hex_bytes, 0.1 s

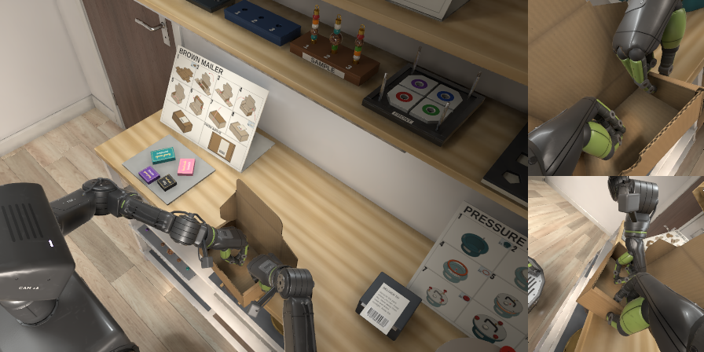R -9 1023 512, 0 99 11, -62 -8 78, 4, tips 15 32 124, 17 57 124, 6 45 62, -10 43 56, -22 42 51. L -73 1060 603, 13 99 -7, -91 9 -42, 0, tips 15 -40 120, 24 -48 124, 4 -46 122, -10 -42 61, -21 -40 55. Base. Camera 1876, 0 75 66, 100 0 0

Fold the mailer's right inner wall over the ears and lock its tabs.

80C7F676D81A823819F2A8007E37FA7FB80D801800800800800800800800800800800800800800800800FFF8008008008008167FB800800800800800800800800800800800800
